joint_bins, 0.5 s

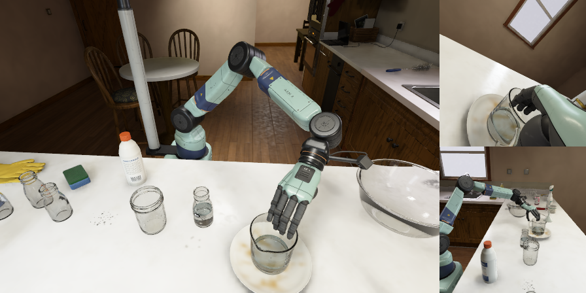R joints 20 46 -38 68 -29 61 86, 409 -549 95, -16 -24 -96, -47 -84 29, 68, tips 10 8 124, 22 90 126, 4 91 125, -12 91 122, -28 104 102. Camera 291 -930 554, -12 83 -55, 99 12 -3

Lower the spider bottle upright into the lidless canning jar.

133 95 127 127 132 145 96 182 128 128 128 127 127 128 128 128 128 128 128 128 128 128 128
